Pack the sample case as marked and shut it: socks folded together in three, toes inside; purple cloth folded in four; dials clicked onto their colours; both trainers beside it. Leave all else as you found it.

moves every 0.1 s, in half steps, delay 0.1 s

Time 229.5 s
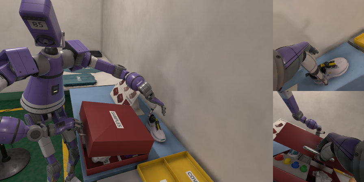C527 R437665441553570548566430528006t515536625i524557625m507557625r490540566e336617384 L556669495504599488407499464096t515513623i521399626m504394625r487393622e481616550

hold
L501498502499500498500
hold
L500500500
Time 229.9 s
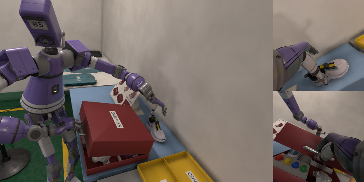C527 R437665441553570548566430528005t515537624i524557625m507557625r490540566e336617384 L557669495505599487407500464096t515513623i521399626m504394625r487393622e481616550

hold
Rt501504499
L500504500t500497501i500500499m500503500r500503500
L500528500t500495502i500502500m500505500r500505500
L500556500500502500500
L500580500500504500500t500495501m500505500r500504500
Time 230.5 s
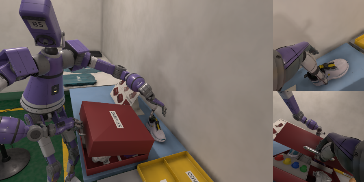C527 R437665441553570548566430528005t515537624i524557625m507557625r490540566e336617384 L557672495505599487407500464094t515509624i521403627m504397625r487397622e481618548

L501584502t500495500m500505500r500504500
L500576500500502500500t500495500i500496498m500505500r500505500
L500556500t500496500i500491498m500505500r500505500
Rt501503500 L500532500t500496500m500505500r500505500
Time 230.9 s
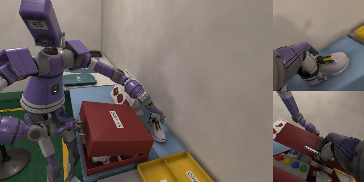C527 R437665441553570548566430528005t515537624i524557625m507557625r490540566e336617384 L557688495504599487406500466084t515502625i521405627m504403625r487403622e479624544

Lt500496500m500505500r500505500
Lt500496500m500505500r500505500
Lt500496500m500505500r500505500
Rt501504499 Lt500496500m500505500r500505500
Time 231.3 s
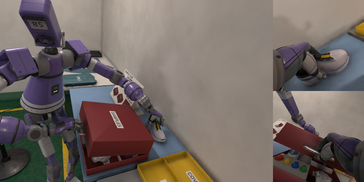C527 R437665441553570548566430528005t515536625i524557625m507557625r490540566e336617384 L557691495505599487406500466079t515497625i521398625m504410625r488409622e478625544

Lt500496500m500505500r500505500
Rt501504498 Lt500496500m500505500r500505500
Lt500496500m500505500r500505500
Lt500497500m500505500r500505500
